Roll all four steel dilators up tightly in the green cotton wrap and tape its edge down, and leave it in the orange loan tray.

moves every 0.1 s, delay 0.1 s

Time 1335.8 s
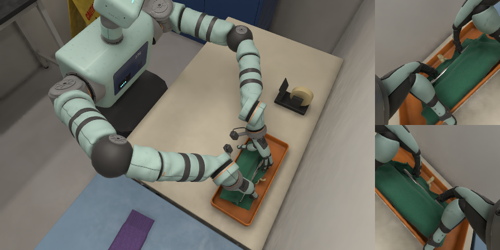C558 R544715323490597522591518462081t499478596i518577606m502588606e461633313 L558715348477597496421484560081t507523597i518412604m503412606e546661439

Ri500498499m500502498 Li500506501m499501501
Rm502501499 Li500505501
Rm505501501 Li500505500m500499499
Rm504498502 Li500504500
Rm504496502 Li500503500m500497498
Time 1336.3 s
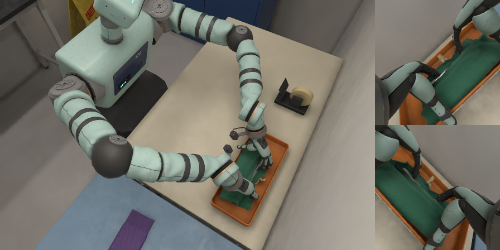C558 R544715323490597523590519462081t499478596i518575605m505590604e461634313 L558715348477597496421484560081t507523597i518422605m503412605e546661439

Rm502496502 Li500504500m500497498
Rm499496502 Lm500497499
Rm496497502 Lm500497500
Rm495499501 Lm500499501
Rm495500500 Lm500502502
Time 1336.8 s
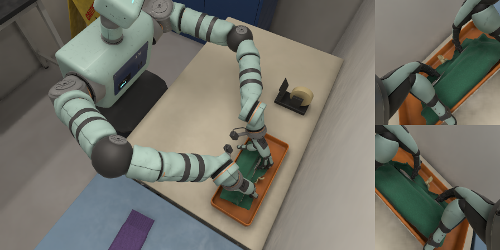C558 R544715323490597523591518462081t499478596i518575605m505587606e461633313 L558715348477597496421484560081t507523597i518425605m504410604e546661439

Ri500496501m495502499 Lm499504502
Rm497504498 Lm499504502
Rm499505498 Lm499504502
Rm502505498 Lm498503502
Ri499497499m505505498
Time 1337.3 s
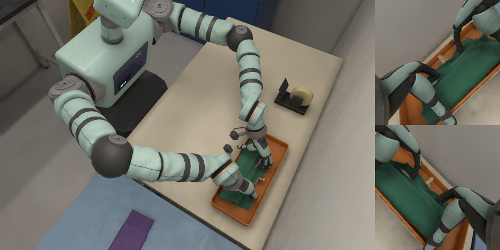C558 R544715323490597523591518462081t499478596i518572606m501589605e461633313 L558715348477597496421484560081t507523597i518426605m503412606e546661439

Ri499498499m505503499 Lm499503501
Rm505500501 Lm499502500
Ri499499500m502496503 Lm500500499
Rm500497503 Lm500498498
Ri500500501m496496503 Lm501498498
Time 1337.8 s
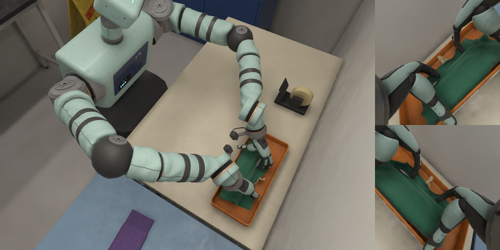C558 R544715323490597523590518461081t499478596i517570605m507591605e461633313 L558715348477597496421484560081t507523597i518426605m503411605e546661439

Rm495494502
Rm495492501
Ri501500500m496495500 Lm500499501
Rm496498499 Lm499503502
Rm498502498
